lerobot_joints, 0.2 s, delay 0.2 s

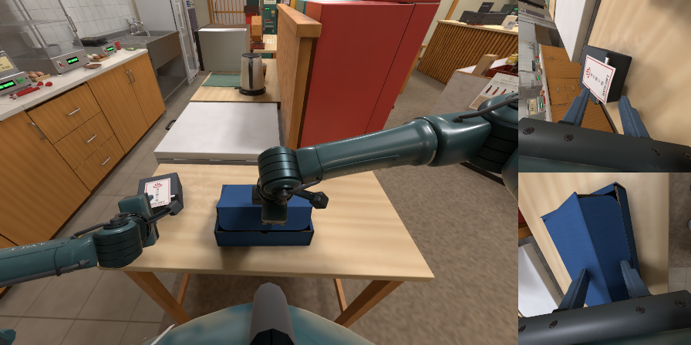R joints 97 18 -105 113 -112 77 9, 429 -13 137, 38 1 -92, -92 0 -38, 50. L joints 43 68 -75 134 0 -83 6, 440 307 106, 78 30 -55, -51 -20 -83, 46. Torso joints 401. Base. Camera 113 4 534, 75 3 -66, 4 -100 0
{"right_j1.pos": 96.7, "right_j2.pos": 18.3, "right_j3.pos": -105.0, "right_j4.pos": 113.1, "right_j5.pos": -112.2, "right_j6.pos": 77.4, "right_j7.pos": 9.2, "right_grip.pos": 45, "left_j1.pos": 42.8, "left_j2.pos": 68.0, "left_j3.pos": -75.3, "left_j4.pos": 134.1, "left_j5.pos": 0.0, "left_j6.pos": -82.8, "left_j7.pos": 6.2, "left_grip.pos": 42, "t1.pos": 400.6, "forward.pos": 0.0, "left.pos": 0.0, "turn_left.pos": 0.0}

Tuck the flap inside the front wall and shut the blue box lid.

{"right_j1.pos": 96.7, "right_j2.pos": 18.8, "right_j3.pos": -106.8, "right_j4.pos": 115.8, "right_j5.pos": -118.2, "right_j6.pos": 76.7, "right_j7.pos": 10.9, "right_grip.pos": 41, "left_j1.pos": 42.8, "left_j2.pos": 68.0, "left_j3.pos": -75.3, "left_j4.pos": 134.1, "left_j5.pos": 0.1, "left_j6.pos": -82.7, "left_j7.pos": 6.2, "left_grip.pos": 42, "t1.pos": 400.5, "forward.pos": 0.1, "left.pos": 0.0, "turn_left.pos": 0.0}
